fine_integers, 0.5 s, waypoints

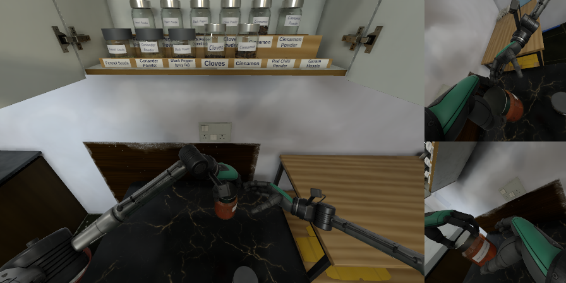R 444 -137 1032, -8 97 -23, 100 9 0, 92, tips 15 -7 124, 21 100 125, 4 100 125, -13 100 122, -28 100 105. L 433 -48 1070, 1 0 -100, -57 82 0, 65, tips 15 -9 124, 21 -89 125, 4 -90 125, -13 -83 122, -26 -82 111. Base. Head 0 36. Camera 89 0 1530, 81 0 -58, 0 -100 0
44390,-13744,103230,-13072,-14289,-10366,9224,1499,-696,12449,2144,10028,12511,398,10028,12539,-1286,10028,12181,-2817,10004,10468,43338,-4792,107039,-9343,29894,-7,6532,1461,-916,12445,2132,-8901,12545,392,-8994,12526,-1286,-8342,12193,-2645,-8207,11102,0,0,0,-9,6197

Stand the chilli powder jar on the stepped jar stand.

44007,-4938,103130,-13050,-14354,-10436,9600,1499,-1396,12249,2145,10769,12308,397,10844,12439,-1287,10852,12082,-2860,10630,10059,43319,-4781,107163,-9341,29887,-14,5074,1761,-5016,11445,2020,-6317,12253,432,-7510,12326,-1175,-7875,12158,-2750,-8538,10896,-2,4,-1,-7,6191
